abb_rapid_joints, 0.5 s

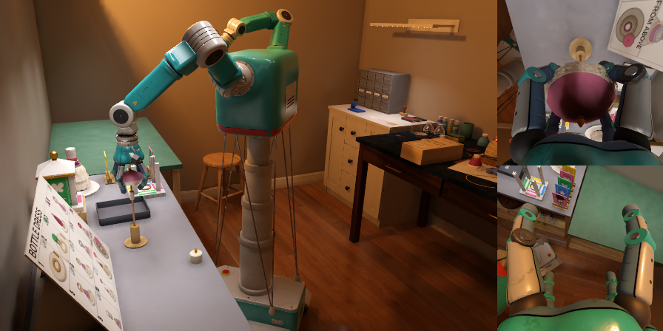R joints -2 124 38 143 -61 40 -34, 309 -188 465, 49 48 -73, 35 -87 -34, 126, tips 0 -73 123, 72 0 123, 0 72 123, -72 0 123. L joints 47 123 -91 106 113 -48 -105, 199 651 197, 0 0 -100, -2 100 0, 52, tips 0 38 123, 28 0 121, 0 -27 121, -28 0 121. Torso joints 542. Base. Camera -464 1602 664, 28 -90 -34, -95 -31 1
T_ROB_R: MoveAbsJ [-1.9,123.8,37.5,143.3,-61.3,40.3,-34.4], vmax, fine, tool0;
T_ROB_R: g_MoveTo 126.1;
T_ROB_R: Set_thumb [0.0,-72.5,123.2];
T_ROB_R: Set_index [72.4,0.0,123.3];
T_ROB_R: Set_middle [0.0,72.4,123.3];
T_ROB_R: Set_ring [-72.4,0.0,123.3];
T_ROB_L: MoveAbsJ [46.6,123.3,-90.8,106.0,113.2,-47.9,-105.3], vmax, fine, tool0;
T_ROB_L: g_MoveTo 52.4;
T_ROB_L: Set_thumb [0.0,38.4,122.5];
T_ROB_L: Set_index [28.1,0.0,121.0];
T_ROB_L: Set_middle [0.0,-27.3,120.9];
T_ROB_L: Set_ring [-27.5,0.0,120.8];
Set_torso [541.5];
Set_base [0.0,0.0,0.0];

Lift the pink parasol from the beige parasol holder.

T_ROB_L: MoveAbsJ [47.2,124.9,-89.4,106.4,113.8,-50.2,-105.7], vmax, fine, tool0;
T_ROB_L: g_MoveTo 59.6;
T_ROB_L: Set_thumb [0.0,38.2,122.7];
T_ROB_L: Set_index [40.5,0.0,123.2];
T_ROB_L: Set_middle [0.0,-38.3,122.9];
T_ROB_L: Set_ring [-40.5,0.0,122.9];
Set_base [0.2,0.0,0.0];
